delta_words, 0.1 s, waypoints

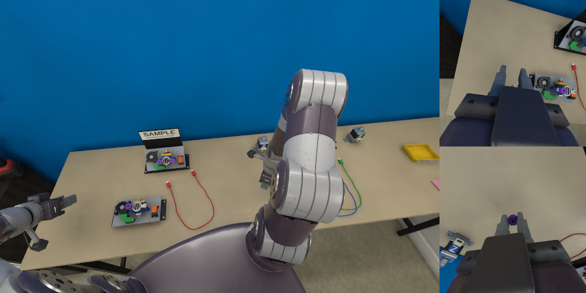R 187 704 353, 1 100 0, -46 0 -89, 21. L -514 617 248, -4 78 63, 99 -4 12, 29. Base. Camera 769, 0 79 61, 100 0 0

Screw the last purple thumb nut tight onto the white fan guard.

R left 33 up 12 near 3 ccw 23 close 21 L up 1 tipaway 0 B500500500
